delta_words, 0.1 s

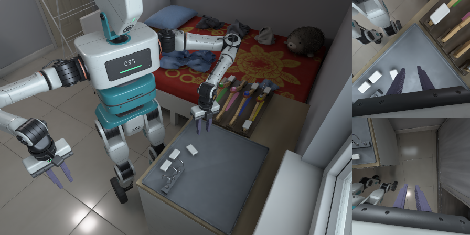R -403 744 442, 0 100 0, -73 0 -68, 26. L 121 907 820, 0 100 0, 92 0 40, 42. Base. Camera 1772, -1 70 71, 100 2 0

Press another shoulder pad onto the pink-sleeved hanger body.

R right 0 tipaway 0 L left 32 down 15 near 36 ccw 5 B500500500
